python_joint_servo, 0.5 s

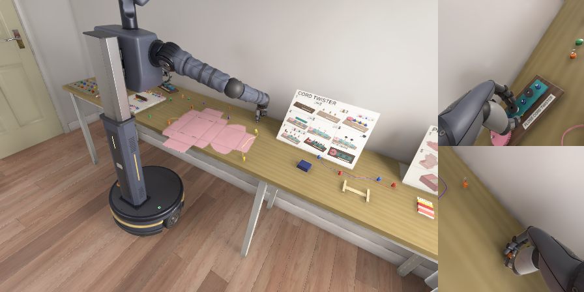R joints 34 72 -55 65 111 -35 -44, 514 -564 15, 0 0 -100, 97 26 0, 5, tips 15 36 125, 24 53 126, 6 57 125, -10 42 59, -22 40 54. L joints 59 61 -81 99 63 -39 15, 552 267 63, 0 0 -100, -87 49 0, 31, tips 15 -24 124, 24 -70 125, 6 -70 125, -10 -41 62, -22 -39 57. Torso joints 730. Base. Camera -760 -956 723, 72 37 -59, 51 -86 8
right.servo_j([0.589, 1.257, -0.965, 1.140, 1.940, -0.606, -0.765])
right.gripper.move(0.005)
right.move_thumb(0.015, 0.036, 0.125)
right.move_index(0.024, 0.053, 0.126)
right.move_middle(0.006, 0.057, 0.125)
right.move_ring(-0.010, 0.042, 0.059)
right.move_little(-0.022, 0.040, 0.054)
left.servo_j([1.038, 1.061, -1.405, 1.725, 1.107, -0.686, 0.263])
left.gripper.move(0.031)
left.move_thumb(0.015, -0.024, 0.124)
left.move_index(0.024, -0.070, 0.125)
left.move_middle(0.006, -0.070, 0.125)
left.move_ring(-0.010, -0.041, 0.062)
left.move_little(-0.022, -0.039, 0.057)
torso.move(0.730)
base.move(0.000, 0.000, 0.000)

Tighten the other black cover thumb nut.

right.servo_j([0.589, 1.255, -0.965, 1.136, 1.941, -0.608, -0.768])
right.gripper.move(0.000)
right.move_thumb(0.016, 0.043, 0.123)
right.move_index(0.023, 0.051, 0.124)
right.move_middle(0.006, 0.053, 0.124)
right.move_ring(-0.010, 0.041, 0.060)
right.move_little(-0.021, 0.040, 0.053)
left.servo_j([0.903, 0.897, -1.257, 1.848, 0.486, -1.314, 1.396])
left.move_ring(-0.010, -0.041, 0.066)
left.move_little(-0.021, -0.039, 0.059)
